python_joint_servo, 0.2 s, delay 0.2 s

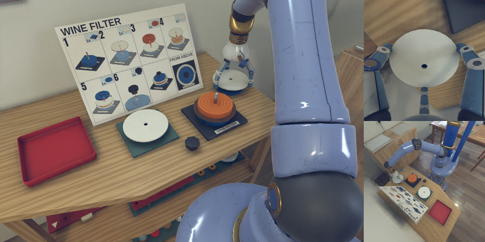R joints 42 51 2 70 -1 60 -64, 497 -383 37, 0 0 -100, 92 40 0, 129, tips 0 -73 148, 63 36 148, -62 36 148. Torso joints 453. Base. Camera 64 228 526, 54 -46 -70, -65 -76 0
arm.servo_j([0.739, 0.882, 0.030, 1.215, -0.021, 1.046, -1.121])
arm.gripper.move(0.129)
arm.move_thumb(0.000, -0.073, 0.148)
arm.move_index(0.063, 0.036, 0.148)
arm.move_middle(-0.062, 0.036, 0.148)
torso.move(0.453)
base.move(0.000, 0.000, 0.000)

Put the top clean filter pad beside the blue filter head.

arm.servo_j([0.740, 0.891, 0.032, 1.222, -0.023, 1.029, -1.128])
arm.gripper.move(0.138)
arm.move_thumb(0.000, -0.079, 0.147)
arm.move_index(0.068, 0.038, 0.147)
arm.move_middle(-0.067, 0.039, 0.148)
